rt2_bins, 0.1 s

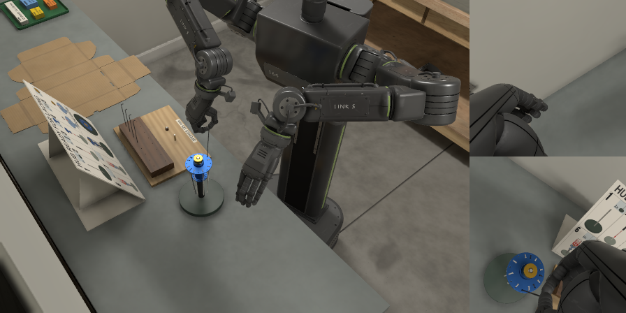R 430 -65 287, -32 19 -93, 81 -46 -37, 0, tips 14 33 91, 16 43 92, 5 38 53, -9 36 47, -18 35 43. L 546 160 346, 0 0 -100, -100 0 0, 81, tips 13 10 103, 18 -89 104, 3 -90 105, -11 -90 102, -24 -88 86. Base. Camera 1061 493 1155, -52 -39 -76, -60 80 0

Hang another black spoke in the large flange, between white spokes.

0 128 128 125 127 127 122 255 128 129 127 128 127 128 128 128 128 128 128 128 128 128 128 128 128 128 128 128 128 0 128 128 128 128 128 128 128 128 128 128 128 128 128 128 128 128 128 128
